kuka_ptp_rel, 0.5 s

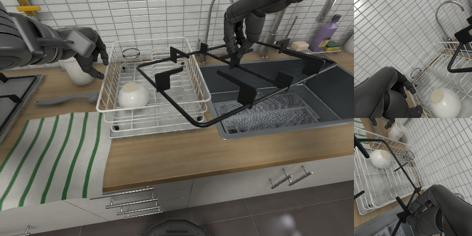R joints 121 46 -79 109 93 -82 21, 458 -140 436, 14 -15 -98, 74 67 0, 0, tips 15 42 123, 21 55 126, 5 53 126, -12 48 120, -27 49 109. L joints 111 61 -78 131 62 -78 64, 468 187 391, 35 -4 -94, -93 13 -35, 14, tips 15 -26 124, 15 -67 125, 7 -43 74, -10 -40 66, -22 -40 59. Torso joints 247. Base. Head 0 45. Camera 115 -3 611, 65 0 -76, 0 -100 0

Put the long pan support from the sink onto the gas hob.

R: PTP_REL {A1 -0.10, A2 0.23, A3 0.01, A4 -0.03, A5 0.04, A6 0.08, A7 -0.22}
R: SET_ring({ring_x 0.6, ring_y -1.4, ring_z -1.3})
L: PTP_REL {A1 0.03, A2 -0.34, A3 -0.05, A4 -0.11, A5 -0.08, A6 -0.17, A7 0.13}
L: GRIP(14.2)
SET_base({forward -29.6, left 141.4, turn_left 4.05})
